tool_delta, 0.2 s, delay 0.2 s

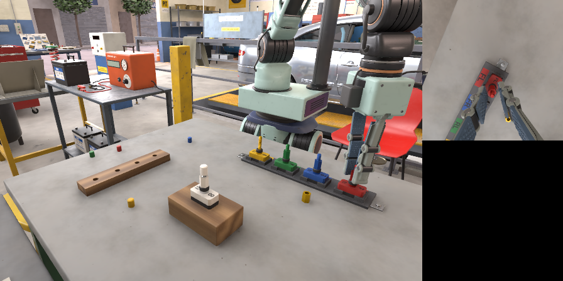R 282 257 452, 0 100 0, 1 0 -100, 24. Base. Camera 1201, 0 39 92, 100 1 0

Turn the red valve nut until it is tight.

R500500500500500489500
